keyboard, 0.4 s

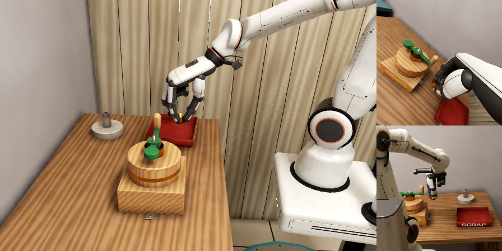R -5 447 905, -9 100 -3, -99 -9 -14, 7, tips 21 51 176, 34 80 178, 8 79 177, -14 60 80, -31 60 73. Base. Camera 641, 2 47 88, 100 -4 0

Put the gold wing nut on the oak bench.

> a13 f84 w25 e6 x7
